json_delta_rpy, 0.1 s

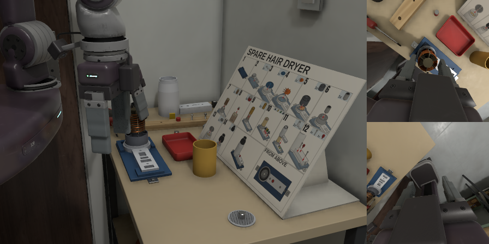R 315 -192 203, 1 0 -100, -26 -97 0, 71. L 312 181 115, 20 22 -96, 72 -69 0, 58. Base. Camera 411 -738 429, 3 93 -35, 100 -3 0

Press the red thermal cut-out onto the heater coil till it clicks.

{"left": {"position": {"x": 0.2, "y": 1.0, "z": 12.0}}}
